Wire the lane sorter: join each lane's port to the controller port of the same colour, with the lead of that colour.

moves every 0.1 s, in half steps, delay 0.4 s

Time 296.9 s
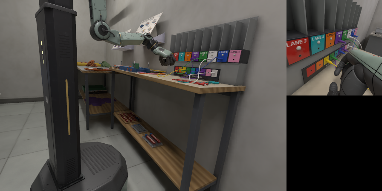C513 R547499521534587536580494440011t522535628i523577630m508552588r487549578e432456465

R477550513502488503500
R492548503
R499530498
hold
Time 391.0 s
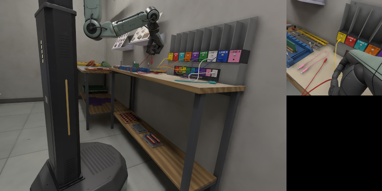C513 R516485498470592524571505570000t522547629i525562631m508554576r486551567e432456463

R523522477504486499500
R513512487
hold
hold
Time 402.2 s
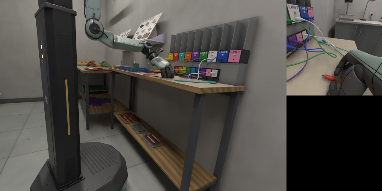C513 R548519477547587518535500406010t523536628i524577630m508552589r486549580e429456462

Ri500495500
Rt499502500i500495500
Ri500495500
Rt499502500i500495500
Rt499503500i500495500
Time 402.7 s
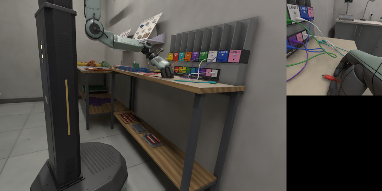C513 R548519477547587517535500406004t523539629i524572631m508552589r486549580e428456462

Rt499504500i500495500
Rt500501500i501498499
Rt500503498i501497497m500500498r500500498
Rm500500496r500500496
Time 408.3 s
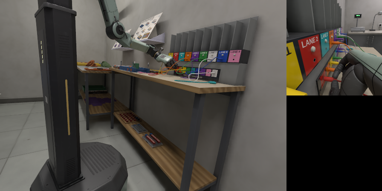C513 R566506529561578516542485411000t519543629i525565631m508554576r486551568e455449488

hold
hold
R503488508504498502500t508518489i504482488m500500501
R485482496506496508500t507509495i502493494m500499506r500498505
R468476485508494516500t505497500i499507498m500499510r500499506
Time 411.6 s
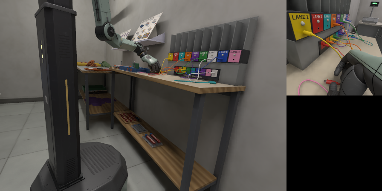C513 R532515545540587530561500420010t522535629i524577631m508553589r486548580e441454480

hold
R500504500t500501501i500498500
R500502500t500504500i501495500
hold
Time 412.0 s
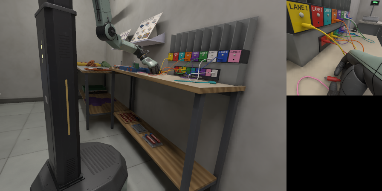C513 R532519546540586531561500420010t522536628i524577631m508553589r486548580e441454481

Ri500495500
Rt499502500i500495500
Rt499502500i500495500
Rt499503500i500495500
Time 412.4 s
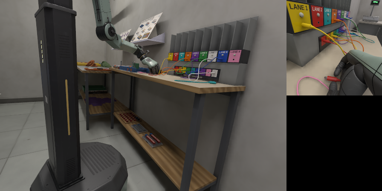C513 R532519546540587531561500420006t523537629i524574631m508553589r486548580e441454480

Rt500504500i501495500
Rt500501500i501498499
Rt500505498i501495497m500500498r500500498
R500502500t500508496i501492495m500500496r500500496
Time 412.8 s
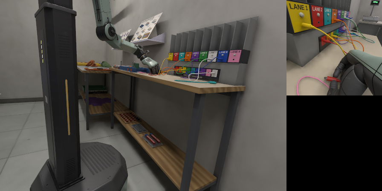C513 R532519546540586531561500420001t523540628i524568631m508553589r486548580e441454481

R500498500t500509496i501491495
R497484502m500500496r500500496
R490470507500502500500t500506498i501494498m500500496r500500497
R476458514500504500500t500504499i501496499m500500496r500500497
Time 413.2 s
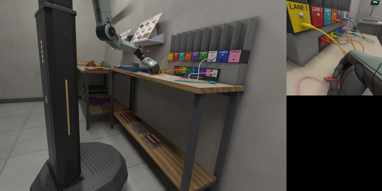C513 R532519546540587530561500420000t523541628i525566631m508553588r486548578e441454481

R469450518500506500500i501496498m500500496r500501497
R473436511500506500500m500500496r500501497
R483424497502506499500t501505497i501495497m500500496r500501497
R497424481502508499500t501506497i501494497m500501497r500501497
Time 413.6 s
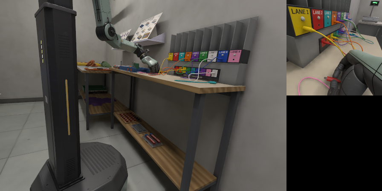C513 R530514547540587530560500420000t522541629i525566631m508553583r486548574e440454480

R513428465500508500500t501507497m500501498r500501498
R532440447500508500500t501508496i501493496r500502498
R544452437499508498500t501509496i501492496
R555464441499508498500m500500499
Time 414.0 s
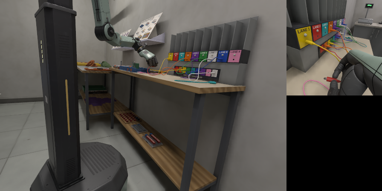C513 R525499548542586529556501417000t522541629i525565631m508553578r486550570e439454479

R561474454499506498500
R566488477499504498500
R568500497
R559508506
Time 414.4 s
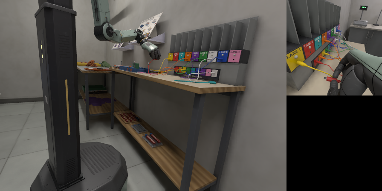C513 R533487535544586526551500414000t523541629i525565631m508554576r486552567e440454477

R547508505
R526504502
R507500503
Rt500507496i501493496
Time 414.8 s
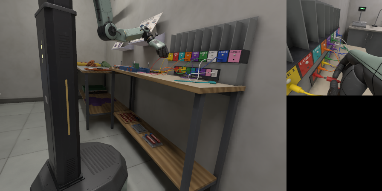C513 R548485531544586525549500413000t523541629i525565631m508554576r486552567e447453481

Rt500505498i501496498
Rt500504498m500500501
Rr500500501
R509500503499506503500m500500502
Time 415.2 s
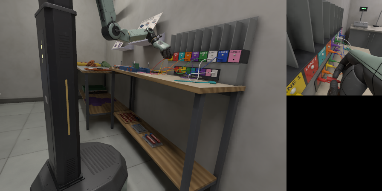C513 R552486532545586525549500413000t523541629i525565631m508554576r486552567e449452482

R526502509497516507500r500499501
R533502514496516508500
R533500516496508505500
R525498512
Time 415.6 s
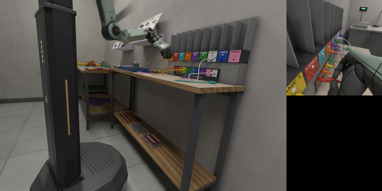C513 R553486532545586524548500412000t522541629i525565631m508554576r486552568e450452484

R514498507
R508498504
R508498504r500500501
R507498503
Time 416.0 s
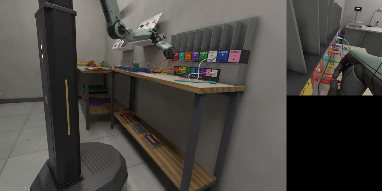C513 R559486535543588518540499408000t522541629i525565631m508554578r486551568e458448491

hold
hold
hold
hold
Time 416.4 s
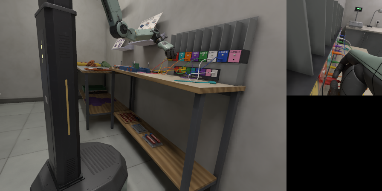C513 R561486536543588519540500409000t522541629i525565631m508554578r486551569e460447492

R499500503
R501500504t501507497i501494496m500500501
R502498503t502511495i502490494
R504498502t502514493i502488492m500500499r500500499
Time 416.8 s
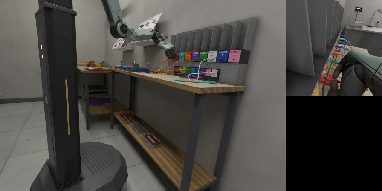C513 R562486536543588519540500409000t522541629i525565631m508554578r486551569e460447492

R508500504t502516492i503485491
R513500508t503518490i504483489m500500498r500501499
R514498510t503520489i504481487r500501499
R518496512t504522487i505478484
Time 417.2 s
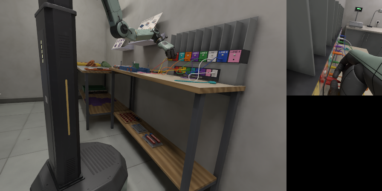C513 R562486536543588519540500409000t522542629i525566631m508554578r486551569e460446493

R519496514t505524485i506476482
R519496514502500499500
R514496510t506524486
hold
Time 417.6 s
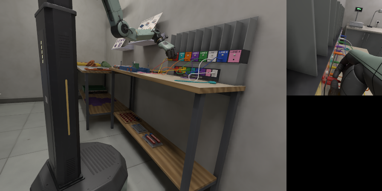C513 R563486537543588518540499408000t521542628i525566631m508554576r486552568e462445494

hold
R496490501t504519490i504481487
R475484488t501507497i501493496
R452474468500502500500t499499499i500500499
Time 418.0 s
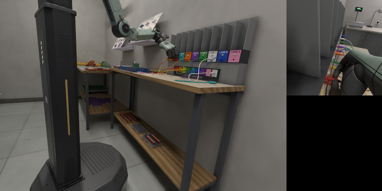C513 R564485538543588518540500408000t520543628i525566632m508554576r486552568e462445495

R433466444500504500500i500500499
R442472421501504497500t499496500i499505500m500500502r500499502
R464490404500504500500t501494501i499508500m500499506r500498506
R486500396500506500500t502491502i499510500m500500507r500499506
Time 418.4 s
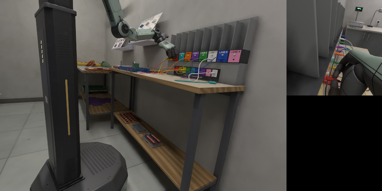C513 R562484536543588519540500408000t522543629i524566632m508554576r486552568e458448491

R499504395t502494501i499508500m500500507r500499507
R514504396498504501500m500500507r500499506
R529504401499506498500t500501500m500499506r500498505
R541506403499506498500m500500503
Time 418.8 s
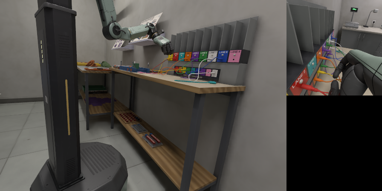C513 R551479518544588518537500407004t521539628i524571631m508553580r486550572e447453478

R547508405499504498500m500500502
R550508406499504498500m500500501
R547508405499506498500
R546504404
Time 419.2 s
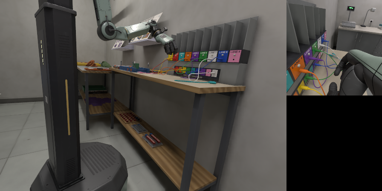C513 R555480495545588517534500406011t522535629i523577631m508552589r486548579e444455471

R546504404499504498500
R547508405499506498500
R547508405499506498500
R550508406499504498500
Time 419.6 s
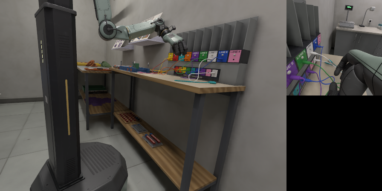C513 R566482474546587516532501405010t522536629i523577631m508552590r486548579e447454468

R549512409499504498500
R552522412499506498500
R557536420
R556548433499504498500
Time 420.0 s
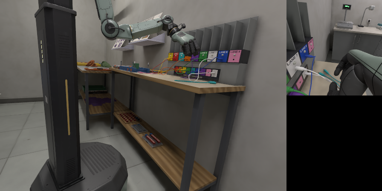C513 R577483453547587515529501404010t522536629i523577631m508552590r486548579e455453464

R549560448499506498500
R534574472499508498500
R519580499499508498500
R503568522500506500500
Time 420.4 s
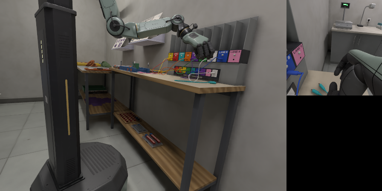C513 R589490434548587513526501404010t522536629i523577631m508552590r486548579e466449460

R498548533500506500500
R497526524
hold
hold
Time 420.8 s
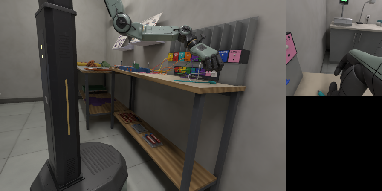C513 R595506429549587511521501402010t522536629i523577631m508552590r486548579e472446459

hold
R506506513500498500500t500503500i500496500
R512514521500496500500t501502498i501496498m500500499
R508526516t501510495i502489495m500500497r500501497
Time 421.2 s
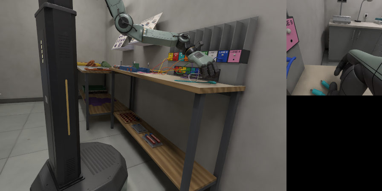C513 R595511433549587510519500402010t522536629i523577631m508552590r486548579e473446461

R504536507t500501500i500499500m499500500r500500501
R501534502t500503499i500496499m499500500r500500499
R498526501t501508497i502491497m500500497r500500497
R498514501t500498501i500503501m500500501r500500501
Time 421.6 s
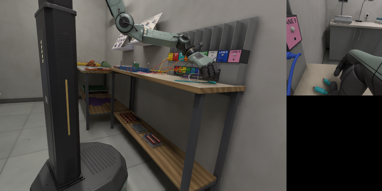C513 R596513436549587511521500402006t522538628i524574630m508552589r486548579e475445461

Rt499495503i499506503
Rt499494503i498507503
Rt499494503r500500502
Rr500500501
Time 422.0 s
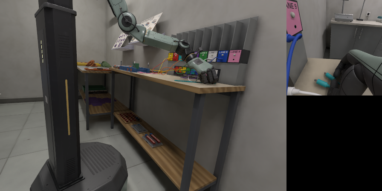C513 R596519436549587511521500402000t523543626i525568628m508552586r486549577e477444461

Rt499495502i499503501
Rr500500499
Rt498496502
hold
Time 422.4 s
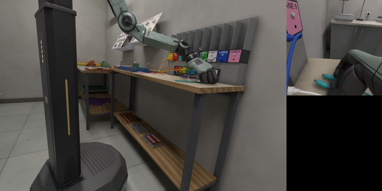C513 R596519436549586511521500402004t523540628i524573630m507552589r486548580e477444461

hold
hold
R500506500t499501501i500498501
R500504500t499504500i500495500
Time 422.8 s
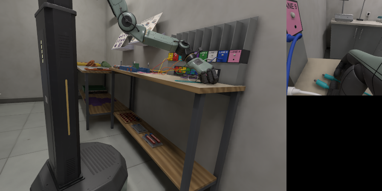C513 R596519436549586511521500402006t523539628i524574630m507552589r486548580e477444461

Ri501495500
Rt500504500i501494500
Ri501495500
Ri500495500
Rt500499500i500499499
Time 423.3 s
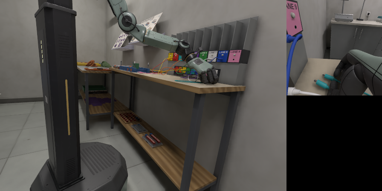C513 R597519436549586511521501402002t522540629i524572631m507552589r486548580e477444461

Rt500503499i501496498m500500499r500500499
Rt500504498i501495497m501500496r500500497
R500504500r500500496
Rm500500496
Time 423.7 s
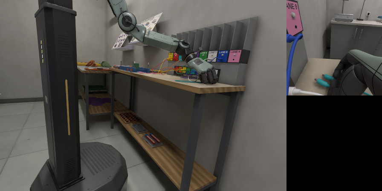C513 R597519436549586511521501402000t523542629i525567631m507552589r486548580e477444461

R499500498t500505498i501495498m500500496r500500497
R499486496m500500496r500500497
R501468487500498500500t500506497i501494497m500500496r500500497
R497448473499496498500t500505498i501495498m500500496r500501497
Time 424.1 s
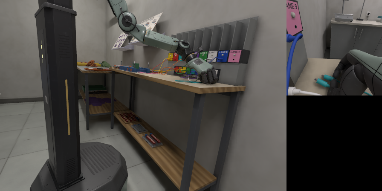C513 R597519436549587511521501402000t523542628i525566630m508552586r486548576e477444461

R490436463499494498500t500504498i500496498r500501497
R481426472500492500500m500501498
R473420485500492500500t500506498i501495497m500501498r500501498
R463430510500490500500t500507497i501494497m500501498r500501498
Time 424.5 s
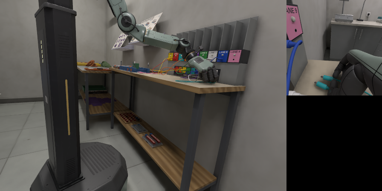C513 R597515435549587511522501402000t523542628i525566631m508552581r487548573e476445461

R455442533500490500500t501507497i502493496r500501498
R446456556500492500500t501508496i502492496r500502498
R441468574502490499500
R441480584502490499500m500500499
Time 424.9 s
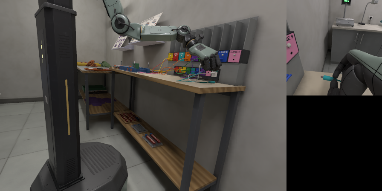C513 R592497429548586514528500404000t522543629i525566631m508553577r486550570e465450459

R441488588500490500500
R445498590500490500500
R448506591502490499500
R447510593502490499500
